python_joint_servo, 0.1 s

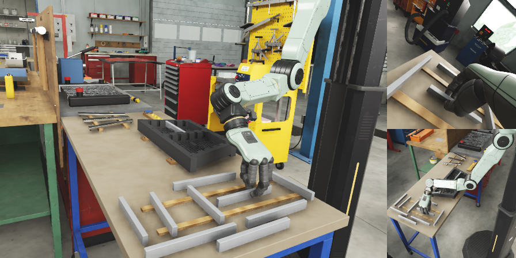R joints -39 20 67 39 -78 -80, 406 443 28, -2 5 -100, -41 91 5, 9, tips 20 39 149, 31 68 151, 8 68 151, -13 48 80. Torso joints 816. Base. Camera 667 1161 398, -12 -95 -28, -99 11 5
arm.servo_j([-0.689, 0.356, 1.173, 0.683, -1.365, -1.388])
arm.gripper.move(0.009)
arm.move_thumb(0.020, 0.039, 0.149)
arm.move_index(0.031, 0.068, 0.151)
arm.move_middle(0.008, 0.068, 0.151)
arm.move_ring(-0.013, 0.048, 0.080)
torso.move(0.816)
base.move(0.000, 0.000, 0.000)

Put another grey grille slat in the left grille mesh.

arm.gripper.move(0.000)
arm.move_thumb(0.021, 0.054, 0.144)
arm.move_index(0.030, 0.062, 0.148)
arm.move_middle(0.007, 0.063, 0.147)
arm.move_ring(-0.013, 0.048, 0.077)
